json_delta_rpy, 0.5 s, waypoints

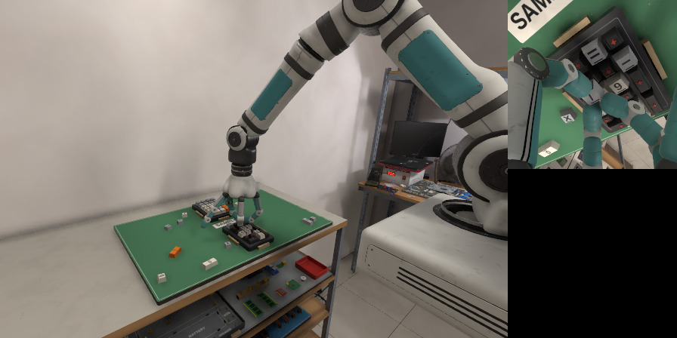R 550 185 52, 0 0 -100, -100 -5 0, 15, tips 0 -15 133, 102 -33 138, 9 13 133, -9 13 133, -102 -33 138. Base. Camera -27 583 415, 76 -58 -27, -60 -80 4

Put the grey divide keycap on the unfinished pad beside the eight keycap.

{"arm": {"position": {"x": 0.4, "y": -0.8, "z": -13.4}, "rotation": {"roll": 0.0, "pitch": 0.0, "yaw": -0.1}, "grip": 0.11, "thumb": {"thumb_x": 0.0, "thumb_y": -1.0, "thumb_z": 0.0}, "index": {"index_x": -0.1, "index_y": 0.2, "index_z": -0.3}, "middle": {"middle_x": 0.5, "middle_y": 1.0, "middle_z": 0.1}, "ring": {"ring_x": 0.0, "ring_y": 1.0, "ring_z": 0.0}, "little": {"little_x": 0.1, "little_y": 0.0, "little_z": 0.1}}}
